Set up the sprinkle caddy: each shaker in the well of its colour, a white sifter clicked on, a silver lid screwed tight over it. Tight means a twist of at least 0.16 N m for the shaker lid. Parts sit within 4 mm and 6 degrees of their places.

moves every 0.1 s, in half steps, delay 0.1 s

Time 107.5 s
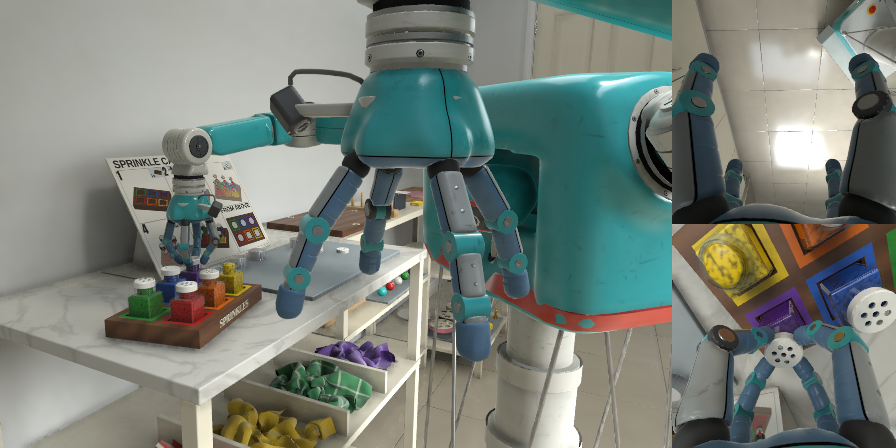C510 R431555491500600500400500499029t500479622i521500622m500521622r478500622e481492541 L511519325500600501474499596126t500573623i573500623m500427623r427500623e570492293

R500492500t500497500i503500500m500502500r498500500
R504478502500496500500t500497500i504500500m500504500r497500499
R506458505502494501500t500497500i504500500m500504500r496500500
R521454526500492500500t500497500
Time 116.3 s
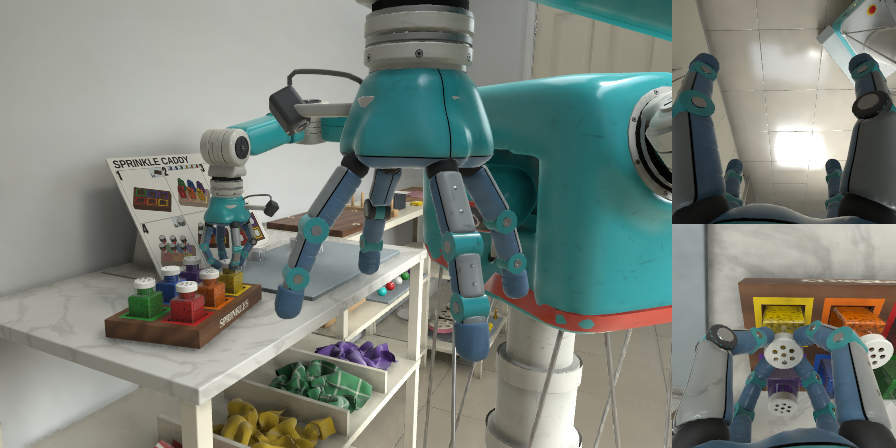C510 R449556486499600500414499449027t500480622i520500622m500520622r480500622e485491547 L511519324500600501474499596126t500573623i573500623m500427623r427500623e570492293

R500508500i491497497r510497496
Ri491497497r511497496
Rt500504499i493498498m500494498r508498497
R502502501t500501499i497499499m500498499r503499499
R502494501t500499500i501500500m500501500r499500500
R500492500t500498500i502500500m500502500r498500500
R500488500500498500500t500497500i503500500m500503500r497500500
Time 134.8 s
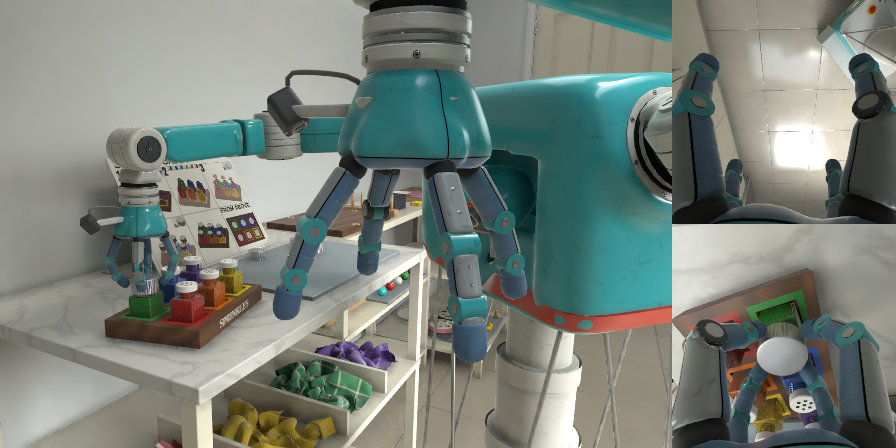C510 R421555455500600500453500588045t500470622i529500622m500529622r471500622e472497505 L511519325500600501474499596126t500573623i573500623m500427623r427500623e570492293

R503496499500396500500t500498501i503500501m500503501r497500501
R502498501500396500500t500497501m500503501r497500501
R502496501500398500500t500497501i503500501
R502496501501400498500t500498501m500502500r498500500e502494501
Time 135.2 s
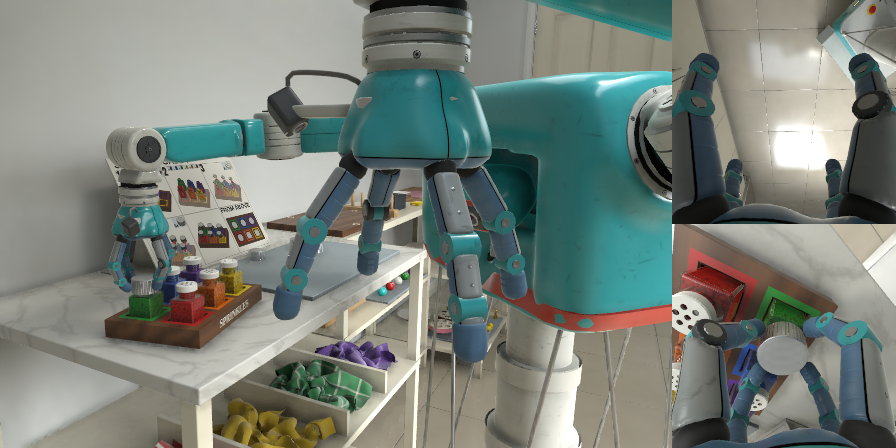C510 R421556454500600500405500530050t500468622i532500623m500532623r468500623e472497505 L511519325500600501474499596126t500573623i573500623m500427623r427500623e570492293

R502494501501398498500t500498501
R500494500500398500500i501500500
R502496501500396500500
R502498501500396500500i501500500
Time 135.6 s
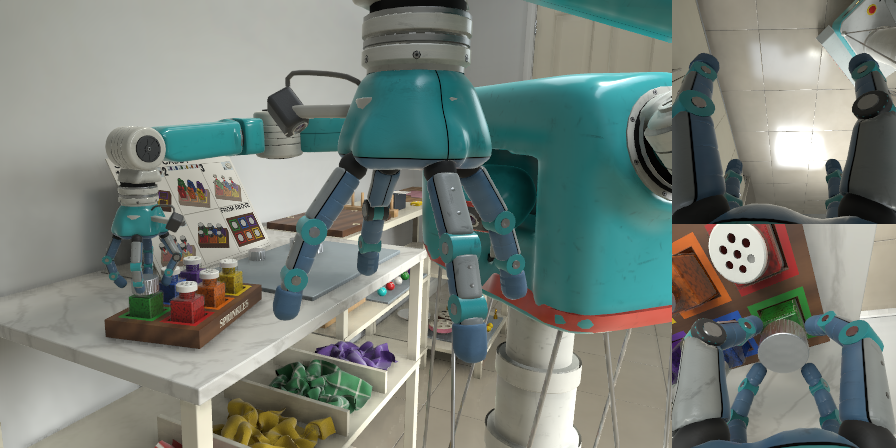C510 R421555454500600500407500464053t500467623i533500623m500533623r467500623e472497505 L511519325500600501474499596126t500573623i573500623m500427623r427500623e570492293

R502496501501398498500
R503496499501398498500e500494496
R503496499500398500500
R502494501500398500500
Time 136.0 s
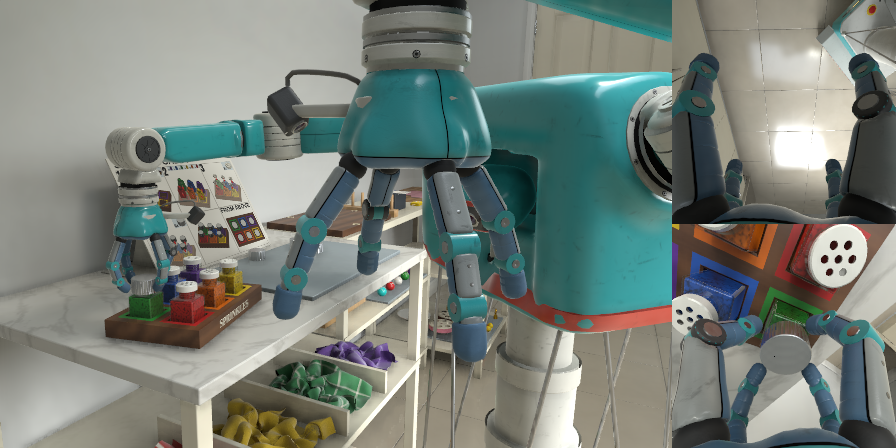C510 R421555454500600500467500406054t500466623i534500623m500533623r467500623e472496505 L511519324500600501474499596126t500573623i573500623m500427623r427500623e570491293

R502496501500398500500
R500498500500398500500
R502496501500404500500
R502496501500440500500
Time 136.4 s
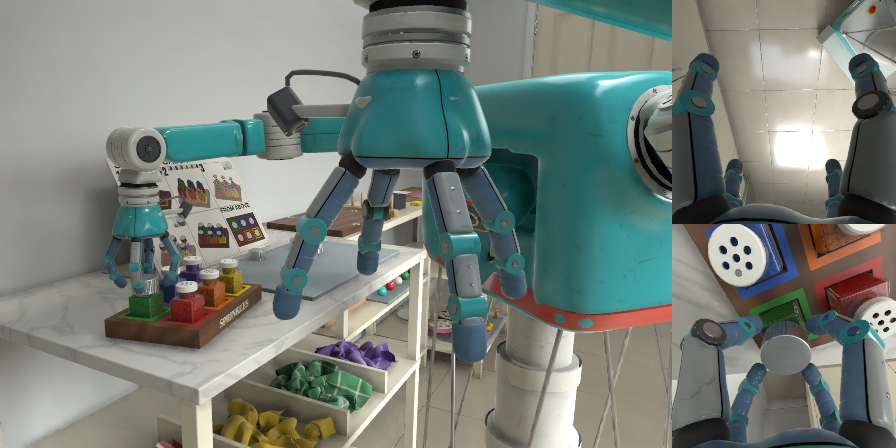C510 R421555454500600500540500408054t500466623i534500623m500533623r467500623e472497505 L511519324500600501474499596126t500573623i573500623m500427623r427500623e570492293

R502496501500478500500
hold
hold
Rt500505500i496500500m500496500r504500500
R502498501t500506500i490500500m500490500r510500500
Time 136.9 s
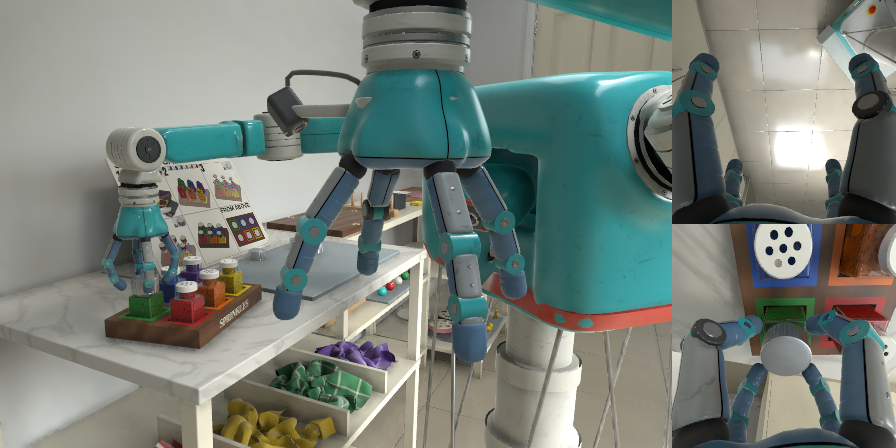C510 R421556454500600500548500412052t500467623i533500623m500533623r467500623e472498505 L511519325500600501474499596126t500573623i573500623m500427623r427500623e570491293

R500498500500504500500t500506500i490500500
R502496501500508500500t500506500i495500500m500495500r505500500e497492496
R502494501500520500500t500502500
R502496501500536500500t500507497i490500496m500490496r510500496
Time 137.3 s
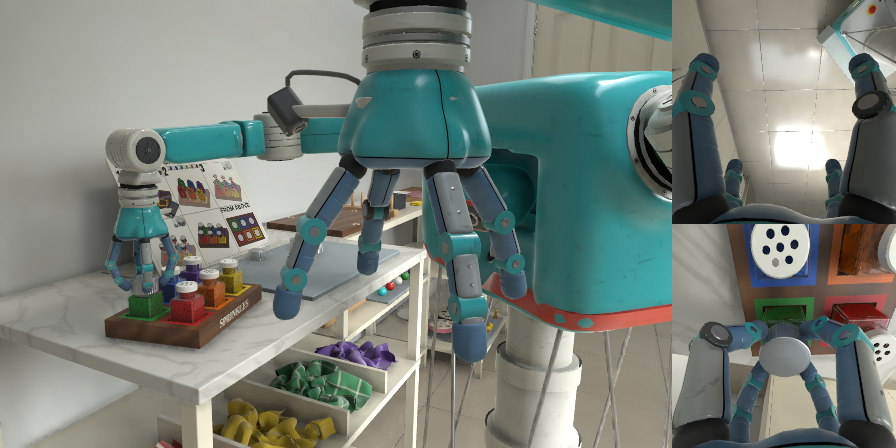C510 R421556454500600500544500410039t500474624i527500624m500526623r474500623e472497505 L511519324500600501474499596126t500573623i573500623m500427623r427500623e570492293

R502496501500568500500t500514493i478500490m500479490r521500490
R502496501499596502500t500519490i472500485m500472485r528500485
R502496501499608502500t500519490i471500484m500471484r529500484
R502496501500610500500t500521489i469500482m500469482r531500482e499496497
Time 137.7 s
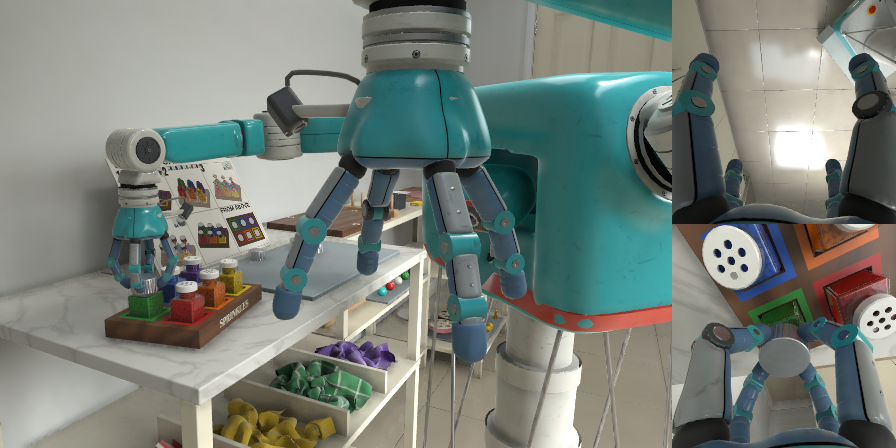C510 R421556454500600500490500401035t500476622i524500622m500525622r476500622e472498505 L511519324500600501474499596126t500573623i573500623m500427623r427500623e570492293

R500496500500612500500t500522488i468500480m500468480r532500480
R500496500499612502500m500467480
R502496501499610502500
R502496501500610500500e499496497
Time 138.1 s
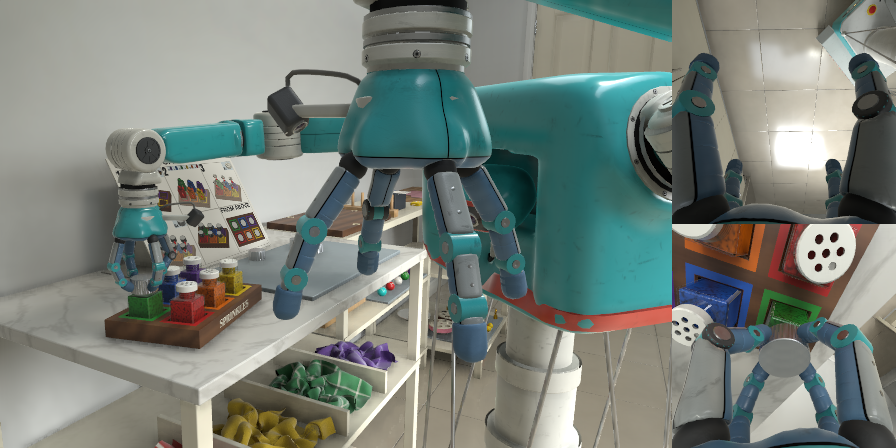C510 R421556454500600500414500449034t500477622i524500622m500524622r476500622e472498505 L511519325500600501474499596126t500573623i573500623m500427623r427500623e570492293

R500494500500612500500
R500494500499612502500
R502496501499610502500
R501496503499608502500
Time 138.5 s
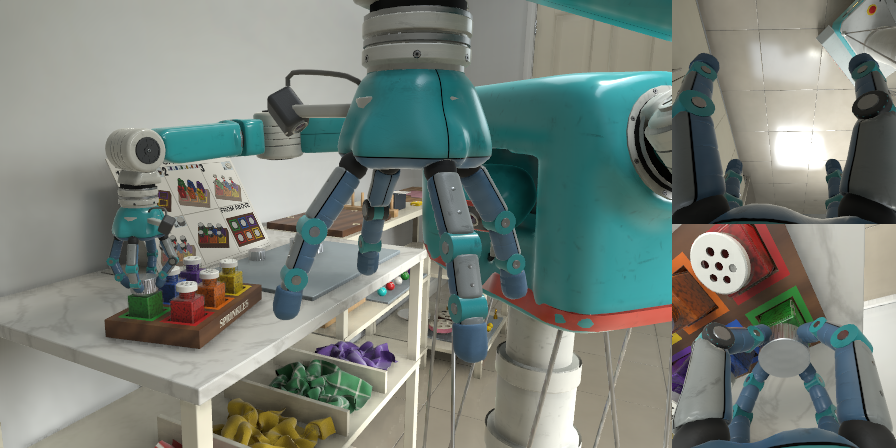C510 R421556454500600500402500520034t500477622i524500622m500524622r476500622e472497505 L511519324500600501474499596126t500573623i573500623m500427623r427500623e570492293

R500496500502592501500e500494496
R500496500502574501500
R500494500499554502500
R501496503499540502500
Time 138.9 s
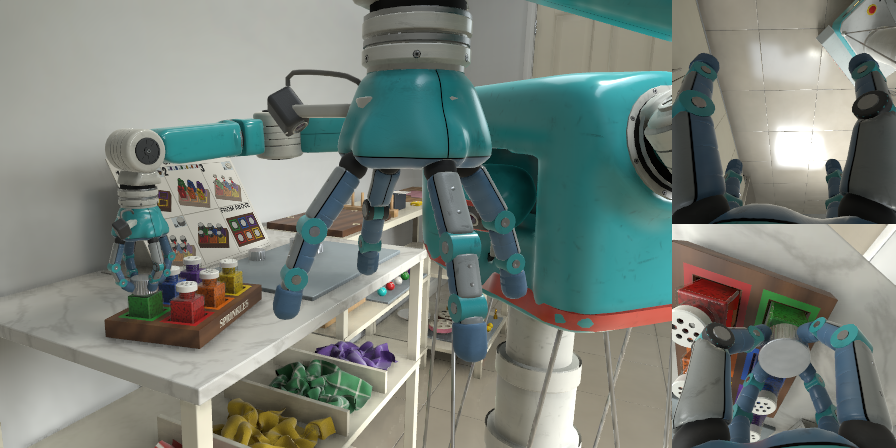C510 R421556454500600500436500576034t500477622i524500622m500524622r476500622e472497504 L511519324500600501474499596126t500573623i573500623m500427623r427500623e570492293

R501496503499534502500
R500496500500532500500
R499496502502532501500
R499496502501532503500
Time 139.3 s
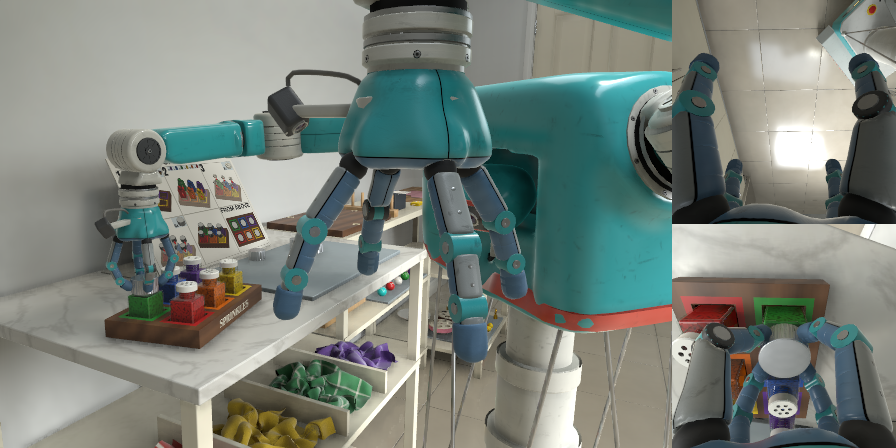C510 R421556454501600500454501589034t500477622i524500622m500524622r476500622e472497504 L511519324500600501474499596126t500573623i573500623m500427623r427500623e570492293

R499496502499532502500
R499496502500530500500
R499496502502524501500
R502498501500498500500
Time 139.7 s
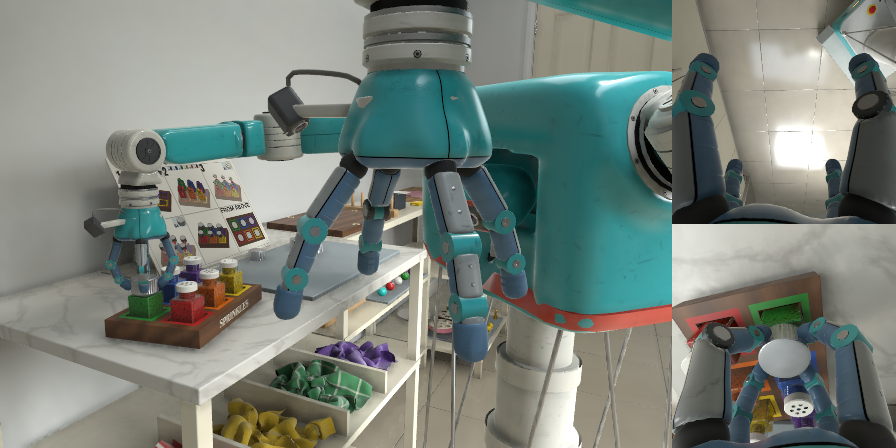C510 R421556454501600500474500597034t500477622i524500622m500524622r476500622e472498504 L511519325500600501474499596126t500573623i573500623m500427623r427500623e570492293

hold
hold
hold
hold
R500494500t500518491i472500484m500471484r528500484
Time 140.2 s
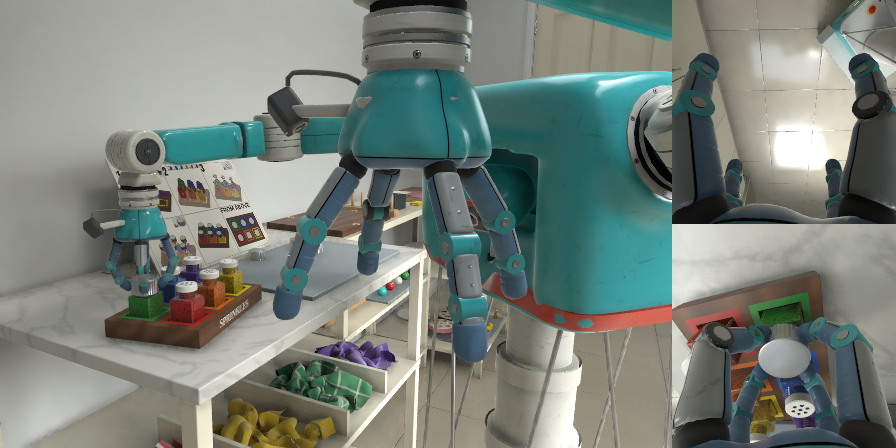C510 R421556454501600500471501596034t500477622i524500622m500524622r476500622e472498505 L511519325500600501474499596126t500573623i573500623m500427623r427500623e570492293

R500492500501500503500t500508497i487500495m500487495r513500495
R502490501t500499500i501500500m500501500r500500501
R502486501499498502500t500498500i502500500m500502500r498500500
R503468504500486500500t500497500i503500500m500503500r497500500
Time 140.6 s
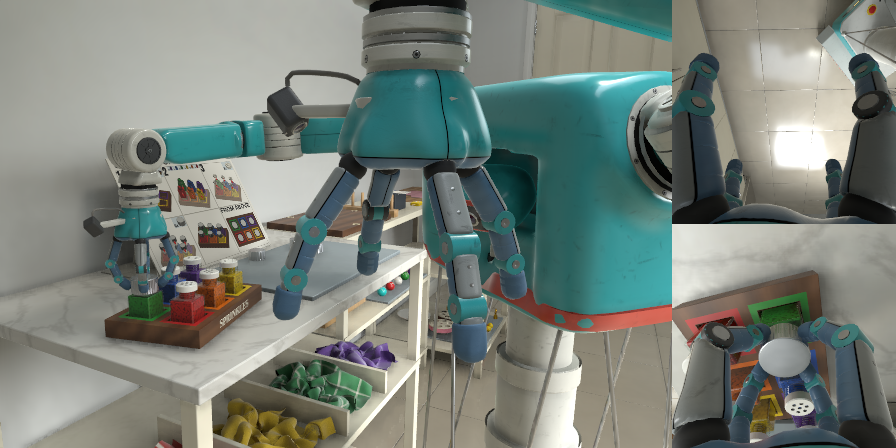C510 R421555454500600500470500595039t500474622i527500623m500527623r474500623e472497505 L511519325500600501474499596126t500573623i573500623m500427623r427500623e570492293

R508450511500474500500t500497500i503500500m500503500r497500500
R526454542500462500500t500494500i506500500m500506500r493500500
R544472578500454500500
R553486600500450500500t500496500
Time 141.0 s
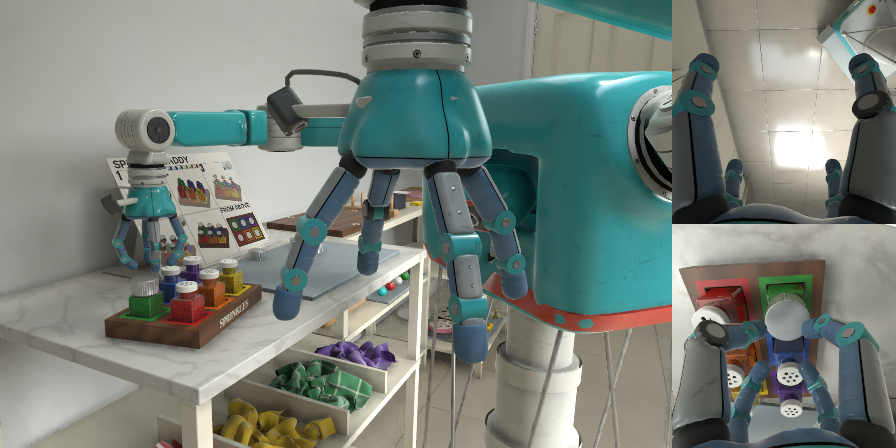C510 R426547463499600500446500584049t500469622i531500623m500531623r469500623e474493518 L511519324500600501474499596126t500573623i573500623m500427623r427500623e570491293

R554492607501450498500t500498501e530484615
R552496611501450498500t500498501i501500501
R548498614499450497500m500501501
R543498615499450497500
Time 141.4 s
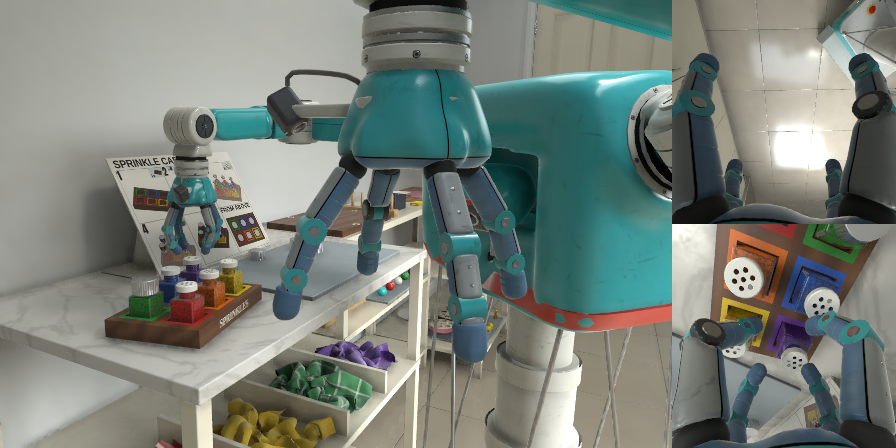C510 R437547487499600500419500559053t500467623i533500623m500533623r467500623e483490543 L511519325500600501474499596126t500573623i573500623m500427623r427500623e570491293

R539496615501450498500
R534498615501450498500
R530498620500450500500
R525498620500450500500
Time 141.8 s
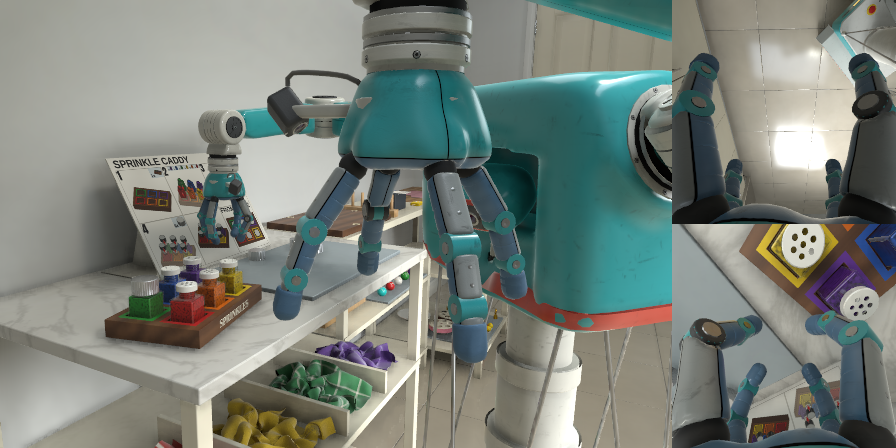C510 R445547512499600500403499525054t500466623i533500624m500534624r467500623e498486561 L511519325500600501474499596126t500573623i573500623m500427623r427500623e570491293

R523496621501450498500
R516496620501450498500
R510498619500448500500
R506500622500448500500
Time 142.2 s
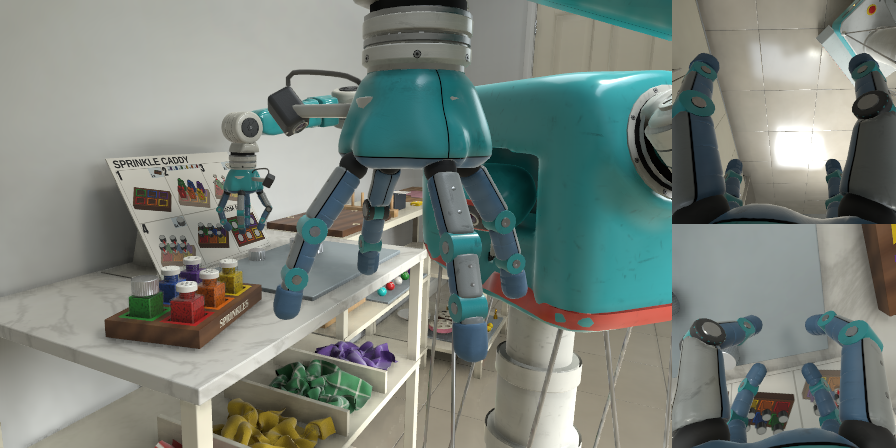C510 R450547541499600500402499482054t500466623i533500624m500534624r467500623e513480571 L511519325500600501474499596126t500573623i573500623m500427623r427500623e570491293

R505504621500448500500
R500512607500448500500
R498520589501452498500
R498528562501458498500
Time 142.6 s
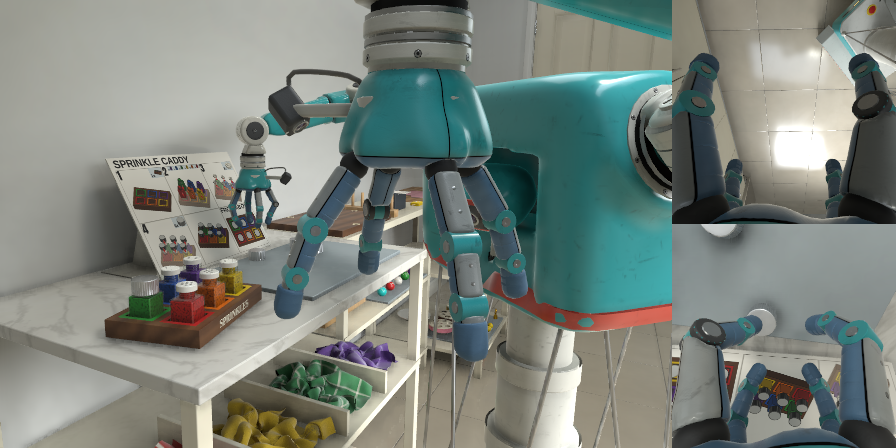C510 R451550561500600500413500451054t500466623i533500624m500534624r467500623e519478574 L511519325500600501474499596126t500573623i573500623m500427623r427500623e570491293

R498530535500466500500
R500518513500480500500
hold
hold
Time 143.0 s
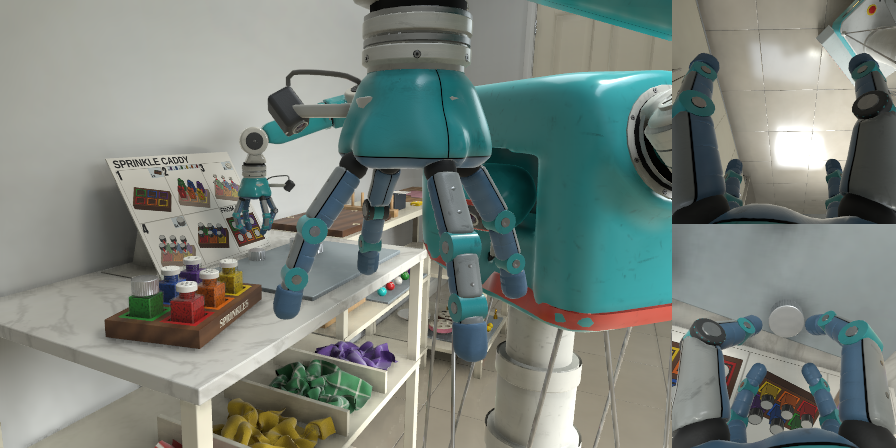C510 R450554566500600500422500438054t500466623i533500624m500534624r467500623e519480574 L511519325500600501474499596126t500573623i573500623m500427623r427500623e570491293

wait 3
R500496500
hold
hold
R503526495
R504556493
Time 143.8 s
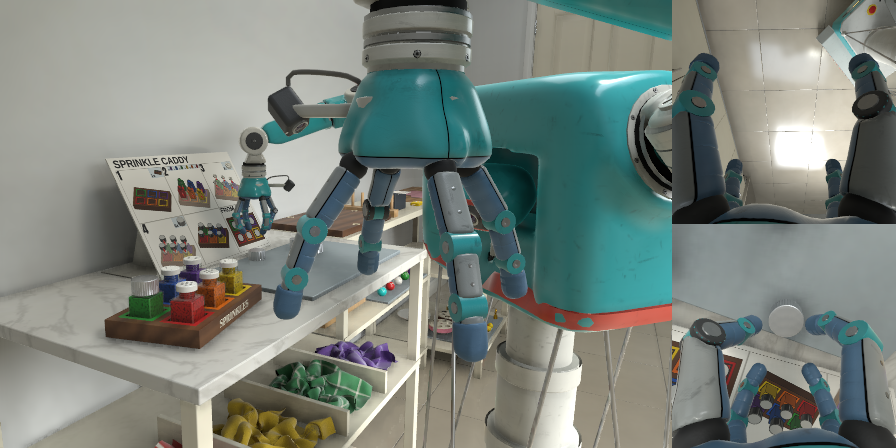C510 R450556566500600500422500438054t500466623i533500624m500534624r467500623e518480574 L511519324500600501474499596126t500573623i573500623m500427623r427500623e570491293

R503562495e487518496
R503552499499500502500e487514496
R501534498
R502520501
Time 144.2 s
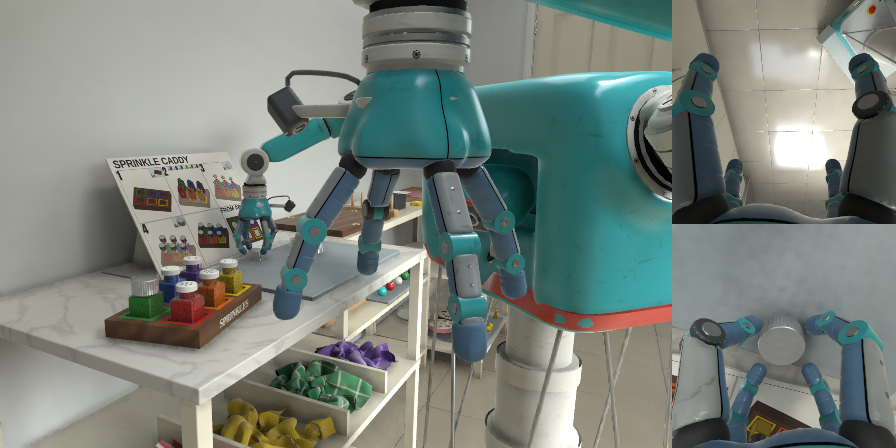C510 R450569565500600500422500438054t500466623i533500624m500534624r467500623e515484573 L511519325500600501474499596126t500573623i573500623m500427623r427500623e570491293

R502508501 L502498501
hold
hold
hold
Rt500508500i494500500m500494500r507500501
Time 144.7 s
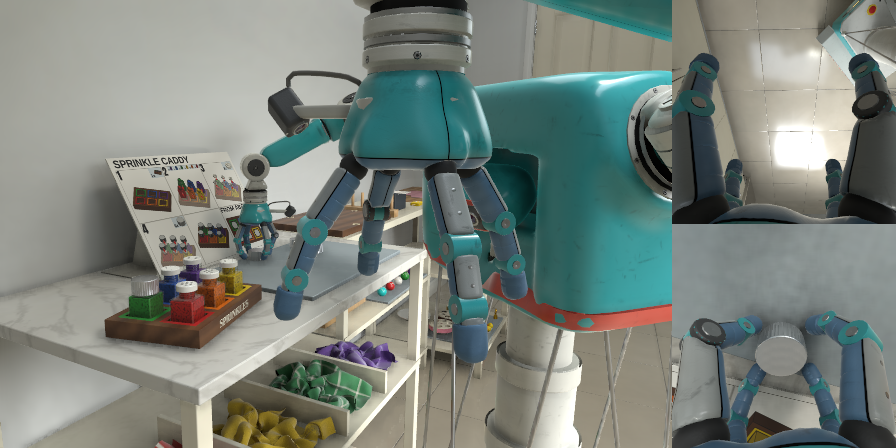C510 R451570565500600500422500438054t500466623i533500624m500534624r467500623e515485573 L511519325500600501474499596126t500573623i573500623m500427623r427500623e570492293

R500494500t500510500r510500501
Rt500505500m500494499r506500500
Rt500505500i494500500m500494500r506500500
R502496501t500505498i492500497m500492497r508500497
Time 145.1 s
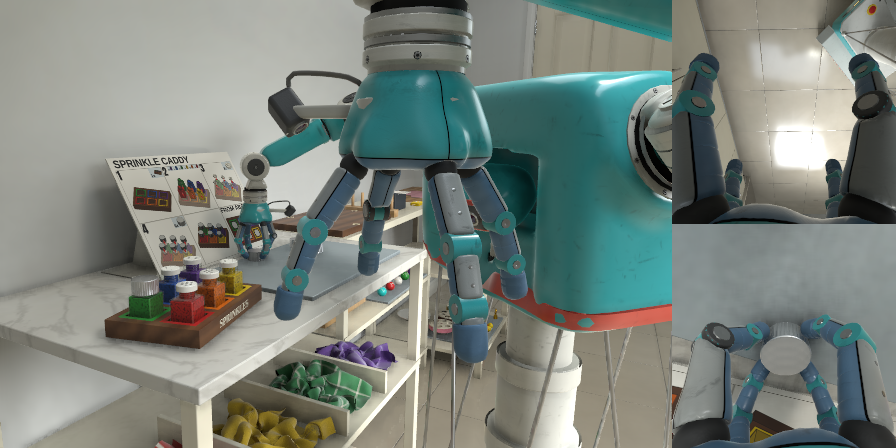C510 R450570565500600500422500438040t500474623i528500624m500528623r474500623e515485573 L511519325500600501474499596126t500573623i573500623m500427623r427500623e570492293

R502490501500498500500t500515494i478500490m500479491r522500490
R500470500500480500500t500523488i468500481m500468482r532500481
R496446494500458500500t500521489i470500483m500470483r530500482
R489424481500438500500t500520490i472500485m500472485r528500484
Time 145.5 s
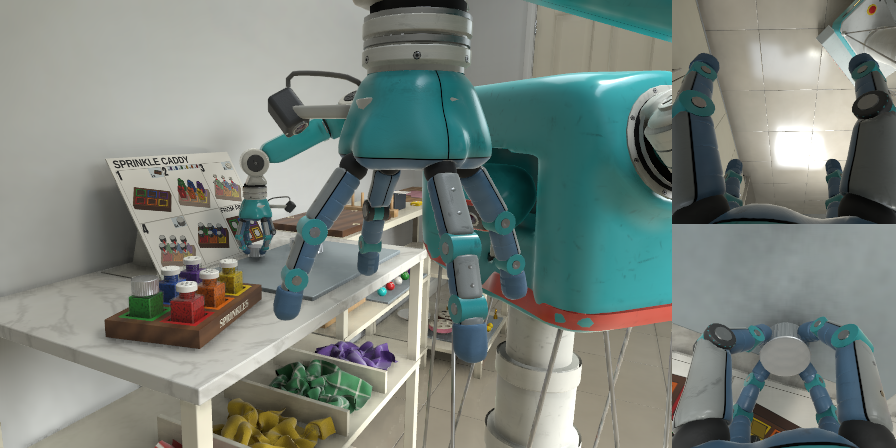C510 R450564565500600500432500427035t500477622i525500622m500525622r477500622e516483573 L511519325500600501474499596126t500573623i573500623m500427623r427500623e570492293

R479414465500424500500t500519491i473500486m500473486r527500485
R465422440500418500500t500518491
R454440417500418500500
R451464402500418500500
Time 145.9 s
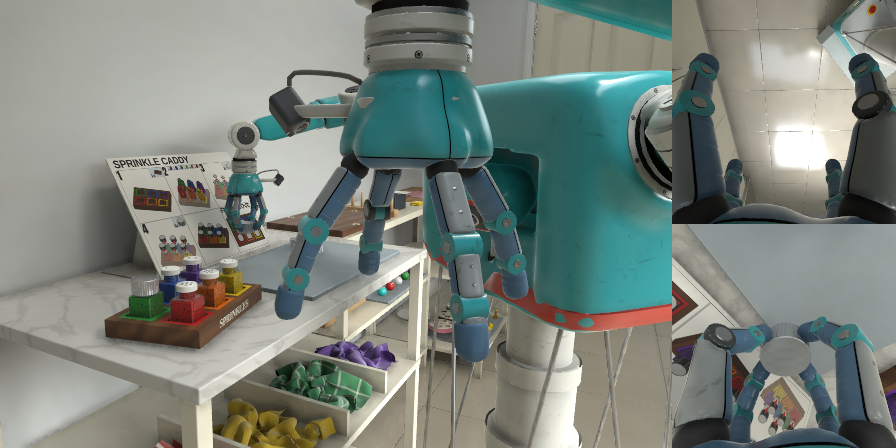C510 R441548550500600500492500400035t500477622i525500622m500525622r477500622e511482571 L511519325500600501474499596126t500573623i573500623m500427623r427500623e570491293

R452482395500418500500
R457492389500418500500e432520448
R462494387499418502500e436520446
R468496386499418502500e442522442
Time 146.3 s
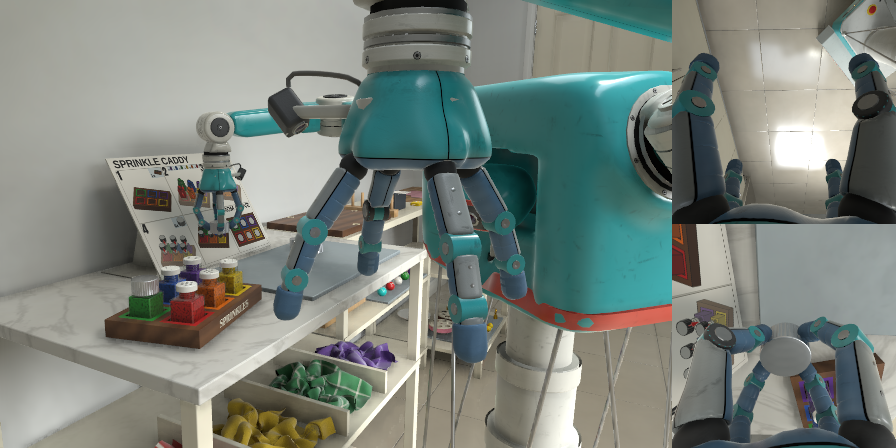C510 R431546525500600500552500415035t500477622i525500622m500525622r477500622e497487560 L511519324500600501474499596126t500573623i573500623m500427623r427500623e570491293

R474498386500420500500e442518437
R480496383500420500500
R486494381499418502500
R490494381499416502500
